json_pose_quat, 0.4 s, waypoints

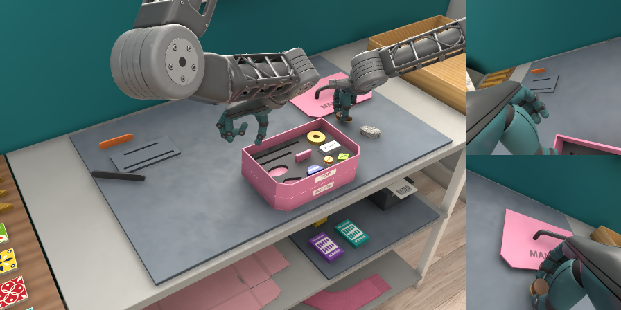R 93 -137 797, 0 0 -100, 87 -49 0, 22, tips 15 28 124, 24 64 125, 6 64 125, -10 40 59. L 41 211 888, 0 0 -100, -76 -65 0, 47, tips 15 -15 124, 24 -78 125, 6 -78 125, -10 -40 66. Base. Camera -688 683 1560, 66 -40 -64, -52 -86 0
{"right": {"position": [0.093, -0.137, 0.797], "rotation": [0.001, 0.862, 0.507, -0.001], "gripper": 0.022, "thumb": [0.015, 0.028, 0.124], "index": [0.024, 0.064, 0.125], "middle": [0.006, 0.064, 0.125], "ring": [-0.010, 0.040, 0.059]}, "left": {"position": [0.041, 0.211, 0.888], "rotation": [0.000, 0.909, -0.417, 0.000], "gripper": 0.047, "thumb": [0.015, -0.015, 0.124], "index": [0.024, -0.078, 0.125], "middle": [0.006, -0.078, 0.125], "ring": [-0.010, -0.040, 0.066]}, "base": [0.000, 0.000, 0.000]}

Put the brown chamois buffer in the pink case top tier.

{"right": {"position": [0.093, -0.137, 0.805], "rotation": [0.002, 0.862, 0.507, 0.000], "gripper": 0.006, "thumb": [0.016, 0.039, 0.120], "index": [0.023, 0.059, 0.124], "middle": [0.006, 0.058, 0.123], "ring": [-0.010, 0.041, 0.057]}, "left": {"thumb": [0.015, -0.016, 0.124]}}
